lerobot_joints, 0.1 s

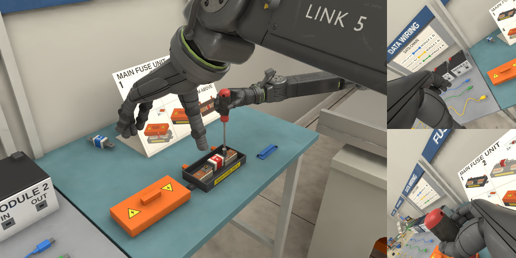R joints 17 47 -39 99 137 -16 -4, 520 -115 218, 6 99 -11, 100 -7 -2, 23, tips 13 21 104, 19 56 105, 4 56 105, -10 56 102, -24 54 91. L joints 38 111 -23 128 94 -60 33, 399 376 425, 0 0 -100, -100 0 0, 81, tips 13 10 103, 18 -89 104, 3 -90 105, -11 -90 102, -24 -88 86. Torso joints 883. Base. Camera 201 678 648, 40 -76 -51, -89 -46 -1
{"right_j1.pos": 16.9, "right_j2.pos": 47.1, "right_j3.pos": -38.6, "right_j4.pos": 99.4, "right_j5.pos": 136.7, "right_j6.pos": -16.2, "right_j7.pos": -4.3, "right_grip.pos": 28, "right_thumb_x.pos": 12.8, "right_thumb_y.pos": 20.7, "right_thumb_z.pos": 104.1, "right_index_x.pos": 19.3, "right_index_y.pos": 55.9, "right_index_z.pos": 105.0, "right_middle_x.pos": 3.7, "right_middle_y.pos": 56.2, "right_middle_z.pos": 104.9, "right_ring_x.pos": -10.5, "right_ring_y.pos": 55.6, "right_ring_z.pos": 101.6, "right_little_x.pos": -23.6, "right_little_y.pos": 53.6, "right_little_z.pos": 91.3, "left_j1.pos": 37.6, "left_j2.pos": 111.1, "left_j3.pos": -22.7, "left_j4.pos": 128.1, "left_j5.pos": 94.5, "left_j6.pos": -60.2, "left_j7.pos": 32.6, "left_grip.pos": 100, "left_thumb_x.pos": 12.6, "left_thumb_y.pos": 10.4, "left_thumb_z.pos": 103.3, "left_index_x.pos": 17.7, "left_index_y.pos": -89.0, "left_index_z.pos": 104.3, "left_middle_x.pos": 3.4, "left_middle_y.pos": -89.5, "left_middle_z.pos": 105.2, "left_ring_x.pos": -10.6, "left_ring_y.pos": -90.1, "left_ring_z.pos": 102.1, "left_little_x.pos": -23.7, "left_little_y.pos": -87.9, "left_little_z.pos": 85.7, "t1.pos": 883.3, "forward.pos": 0.0, "left.pos": 0.0, "turn_left.pos": 0.0}

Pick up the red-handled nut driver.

{"right_j1.pos": 11.9, "right_j2.pos": 43.7, "right_j3.pos": -32.4, "right_j4.pos": 98.8, "right_j5.pos": 137.5, "right_j6.pos": -19.3, "right_j7.pos": -10.1, "right_grip.pos": 10, "right_thumb_x.pos": 16.0, "right_thumb_y.pos": 49.7, "right_thumb_z.pos": 93.1, "right_index_x.pos": 17.9, "right_index_y.pos": 41.1, "right_index_z.pos": 100.0, "right_middle_x.pos": 3.3, "right_middle_y.pos": 48.3, "right_middle_z.pos": 101.7, "right_ring_x.pos": -10.1, "right_ring_y.pos": 50.5, "right_ring_z.pos": 99.7, "right_little_x.pos": -24.0, "right_little_y.pos": 52.2, "right_little_z.pos": 91.0, "left_j1.pos": 37.5, "left_j2.pos": 111.0, "left_j3.pos": -22.6, "left_j4.pos": 128.1, "left_j5.pos": 94.4, "left_j6.pos": -60.2, "left_j7.pos": 32.6, "left_grip.pos": 100, "left_thumb_x.pos": 12.6, "left_thumb_y.pos": 10.4, "left_thumb_z.pos": 103.3, "left_index_x.pos": 17.7, "left_index_y.pos": -89.0, "left_index_z.pos": 104.3, "left_middle_x.pos": 3.4, "left_middle_y.pos": -89.5, "left_middle_z.pos": 105.2, "left_ring_x.pos": -10.6, "left_ring_y.pos": -90.1, "left_ring_z.pos": 102.1, "left_little_x.pos": -23.7, "left_little_y.pos": -87.9, "left_little_z.pos": 85.7, "t1.pos": 883.4, "forward.pos": 0.0, "left.pos": 0.0, "turn_left.pos": 0.0}
